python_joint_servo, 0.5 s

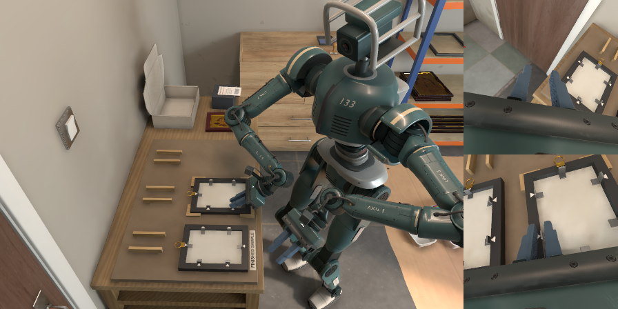R joints 62 9 -99 99 17 -110 -61, 459 -43 901, 68 -39 -62, -50 -87 0, 13. L joints 101 70 -118 132 22 -58 -92, 495 270 1038, 82 0 -57, 0 -100 1, 30. Torso joints 453. Base. Camera 832 671 1870, -34 -66 -67, -88 47 -2
right.servo_j([1.088, 0.156, -1.735, 1.725, 0.293, -1.928, -1.060])
right.gripper.move(0.013)
left.servo_j([1.764, 1.227, -2.067, 2.296, 0.391, -1.008, -1.612])
left.gripper.move(0.030)
torso.move(0.453)
base.move(0.000, 0.000, 0.000)

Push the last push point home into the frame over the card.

right.servo_j([1.217, 0.262, -1.732, 2.013, 0.312, -1.901, -1.202])
right.gripper.move(0.050)
